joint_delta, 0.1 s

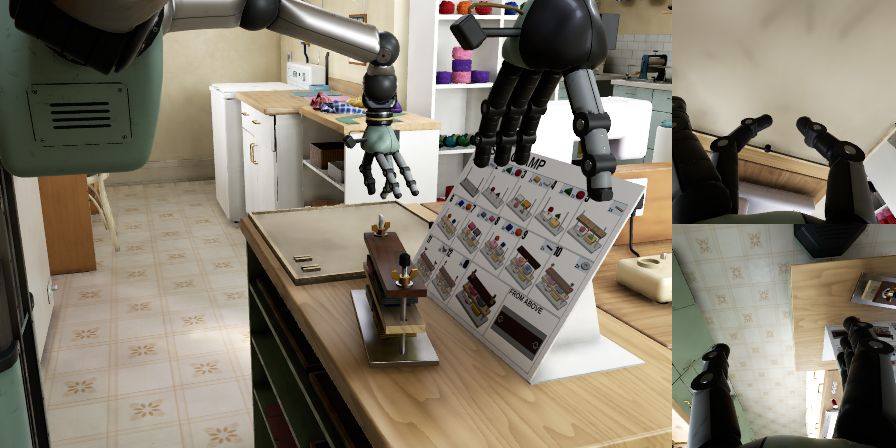R joints 150 56 -139 113 -83 29 46, 455 -370 343, 0 0 -100, 0 100 0, 126, tips 0 -75 145, 23 74 147, 0 74 147, -23 74 147. L joints 98 43 -124 56 -68 22 30, 619 472 114, -1 -2 -100, -26 97 -2, 27, tips 0 24 145, 23 -102 129, 0 -21 147, -23 -103 129. Torso joints 815. Base. Camera 96 -875 461, 29 91 -28, 95 -30 0

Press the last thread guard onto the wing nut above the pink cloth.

R500500500500500500500500t500500500i500500500m500500500r500500500 L442471496389529531505501t500500500i500500500m500500500r500500500 B500500500
